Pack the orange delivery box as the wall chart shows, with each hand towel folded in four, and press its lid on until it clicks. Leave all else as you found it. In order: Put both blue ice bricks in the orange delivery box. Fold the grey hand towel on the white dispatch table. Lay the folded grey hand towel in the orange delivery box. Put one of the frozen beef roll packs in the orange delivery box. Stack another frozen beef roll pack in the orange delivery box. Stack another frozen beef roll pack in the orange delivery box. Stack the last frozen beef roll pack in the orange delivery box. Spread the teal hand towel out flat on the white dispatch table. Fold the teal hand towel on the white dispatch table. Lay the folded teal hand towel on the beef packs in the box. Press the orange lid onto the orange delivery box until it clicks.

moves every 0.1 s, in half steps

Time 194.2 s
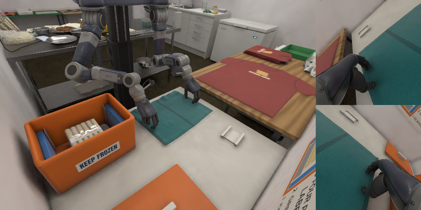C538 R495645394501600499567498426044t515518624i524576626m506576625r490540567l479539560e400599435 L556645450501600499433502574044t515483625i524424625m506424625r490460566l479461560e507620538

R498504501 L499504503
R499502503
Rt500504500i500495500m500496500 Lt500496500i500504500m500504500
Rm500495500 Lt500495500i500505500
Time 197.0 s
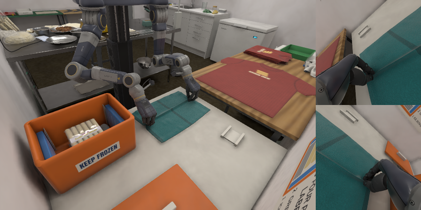C538 R495645395502600498567498426000t516536625i523547625m507547624r490540560l479539554e400599435 L556645450501600499433502574000t515462625i527452625m507448626r490460561l479460555e507620538

Rt503531486m498488493l500500498 Ll500500498
R499500503t503532486r500501497l500501498 Lr500499497l500499498
R498492504i495486493m498488493 L499494506l500499498
R496478505l500501499 L498480508r500499498
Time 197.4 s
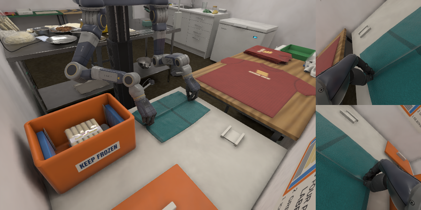C538 R494644395501600499567498426000t516537625i524548625m505546624r491541557l479540552e400599435 L556644451501600499433502574000t515462625i527452625m507448626r490459558l479459552e507620538

R492456510r499501499l500501499 L495458510l500499499
R489438512 L493438514r499499499l500499499
R487428516r499501499l500501499e491478482 L489428517
R484426520r500502499e490476480 L489426519r500499499
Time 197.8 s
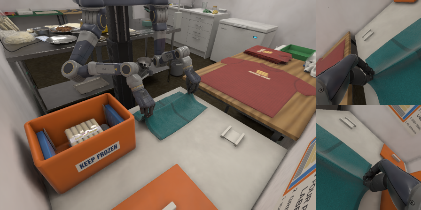C538 R492631397502600498567498426000t516537625i524548625m506547624r490542556l478542551e398596433 L554631454502600499433502574000t515462625i527452625m507448626r490458557l478458551e508620536

R483428521500502500500e492478484 L485428521500502500500r500499499
R480430525e493480485 L485430524
R479430530e493480485 L481430526500502500500
R476432532500502500500e494480487 L480432528r500499500
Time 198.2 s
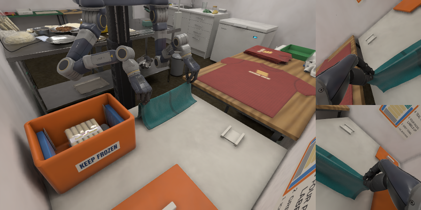C538 R488615403502600498566497425000t516537625i524548625m506547624r490543556l478542551e395592430 L551615459502600498434503575000t515462625i527452625m507448626r490458556l478458551e510619531

R476440532 L481440529501502502500
R476450532501502502500 L481450529
R479470533 L481468529500502500500
R481486529 L483486525
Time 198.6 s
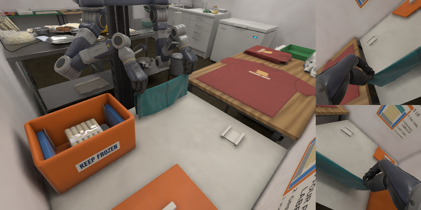C538 R483606410501600498565498424000t516537625i524548625m506547624r490543556l478542551e394589428 L546606465502600498435503576000t515462625i527452625m507448626r490457556l478458551e512617528

R488504518500502500500 L491506515
R499518503 L503518501
R519526481501500502500 L520526480504502502500
R534530464505500504500e525492484 L535530463505502504500
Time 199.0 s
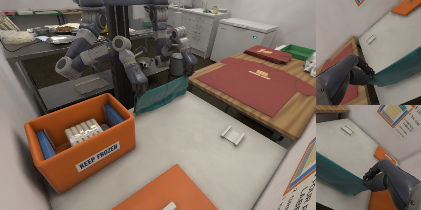C538 R484610408501600499565499424000t516537625i524548625m506547624r490543556l478542551e394591430 L548610463501600500435500576000t515462625i527452625m507448626r490457556l478458551e512618529

R545530452506500506500e536484474 L545532452505500504500
R548530445506500506500e545482473 L546532446506500506500
R546532446509500506500e547484477 L546534446507500507500
R544538450509500506500e549486480 L544538450507498507500
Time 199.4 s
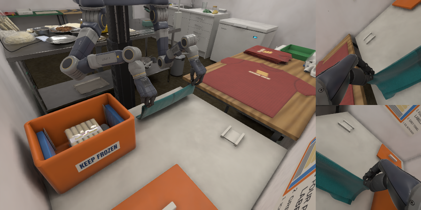C538 R494618396495600506565508424000t516537625i524548625m506546624r490543556l478542551e403587424 L559618451495600506436492576000t515462625i527452625m507448626r490457556l478458551e516615522

R542546454507500507500e548488483 L542546454507500507500
R538552456507500507500 L539552458509500506500
R534554461510500508500 L534554461510500508500
R530554466510500508500 L530554466508500509500
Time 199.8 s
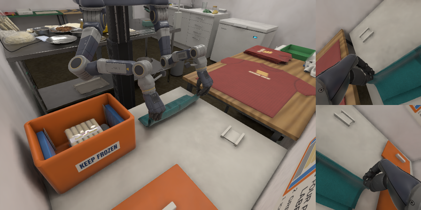C538 R502630387489598514564518425000t516537625i524548625m506546624r490543556l478542551e414585421 L567630441489598514436482575000t515462625i527452625m507448626r490457556l478458551e521611515

R526554471507500507500 L526554471507500507500
R522550476506500506500 L522552476506500506500
R517544482505500504500 L517544482505500504500
R512534485504500502500 L512534485504500502500
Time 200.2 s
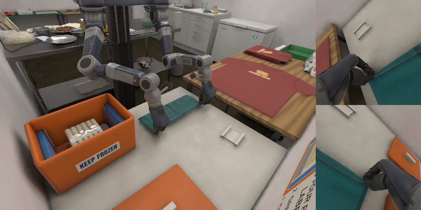C538 R507641382484597519563525426000t516543623i525550626m505541622r490543556l478542551e424584421 L571641436484597519438475574000t515462625i527452625m507448626r490457556l478458551e525608511

R508522490 L508522490503500501500
R504512495501500502500 L505514497
R500506500 L502506499
hold
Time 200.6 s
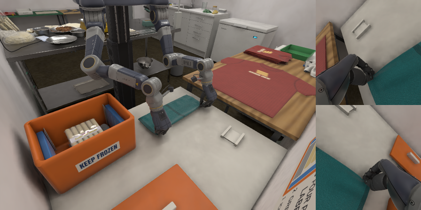C538 R508644380483597520563526427000t516543623i525550626m505541622r490543556l478542551e428584422 L572644435484597520438474574000t515462625i527452625m507448626r490457556l478458551e526607509

hold
hold
Rt503523489m499494496 L499498503i493513494
R498494501t501512495i497493497m500503500r500499502l500499501 L499496503t502479491i495505498m498505496r500501502l500501501
R499484503499500498500t500492500i501511500m501520504r500498506l501499503 L499492503t501505498i500487501m499487499r500504504l501501503
